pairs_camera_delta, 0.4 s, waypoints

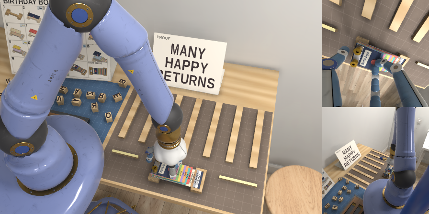R 32 178 931, 7 62 78, 90 29 -31, 44, tips 0 -74 147, 7 4 147, -7 4 147. Base. Camera 896, -7 -62 -78

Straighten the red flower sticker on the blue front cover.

position x=-3 y=-1 z=+2 rotation rx=+0.0 ry=-0.1 rz=+0.0 grip=-1 thumb thumb_x=+0 thumb_y=+0 thumb_z=+0 index index_x=+1 index_y=-1 index_z=-1 middle middle_x=+1 middle_y=+0 middle_z=+0
